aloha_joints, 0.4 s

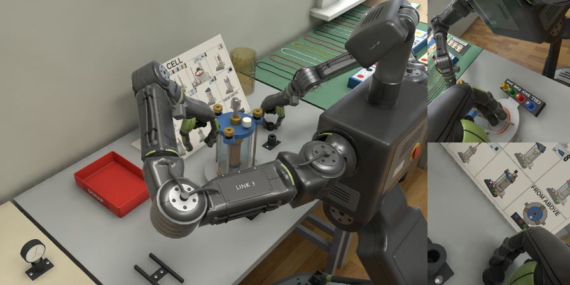R joints 84 62 -106 122 44 -49 58, 444 -203 17, 0 0 -100, 94 35 0, 21, tips 15 29 125, 24 65 126, 6 65 125, -10 40 63, -21 39 57. L joints 106 72 -81 107 137 -98 -64, 328 276 272, 0 1 -100, 35 94 1, 35, tips 15 -21 125, 24 -72 125, 7 -72 125, -10 -41 65, -21 -39 60. Torso joints 365. Base. Camera -288 909 965, 53 -59 -62, -74 -67 1
[1.855, 1.265, -1.420, 1.868, 2.399, -1.703, -1.118, 0.37, 0.015, -0.021, 0.125, 0.024, -0.072, 0.125, 0.007, -0.072, 0.125, -0.010, -0.041, 0.065, -0.021, -0.039, 0.060, 1.474, 1.089, -1.857, 2.130, 0.772, -0.852, 1.010, 0.22, 0.015, 0.029, 0.125, 0.024, 0.065, 0.126, 0.006, 0.065, 0.125, -0.010, 0.040, 0.063, -0.021, 0.039, 0.057, 0.365, 0.000, 0.000, 0.000]

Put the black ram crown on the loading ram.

[1.855, 1.266, -1.420, 1.869, 2.399, -1.703, -1.118, 0.37, 0.015, -0.021, 0.125, 0.024, -0.072, 0.125, 0.007, -0.072, 0.125, -0.010, -0.041, 0.066, -0.021, -0.039, 0.060, 1.525, 1.086, -1.824, 2.175, 0.838, -0.918, 1.003, 0.06, 0.017, 0.042, 0.122, 0.023, 0.057, 0.124, 0.006, 0.060, 0.123, -0.010, 0.040, 0.058, -0.021, 0.040, 0.053, 0.365, 0.000, 0.000, 0.000]
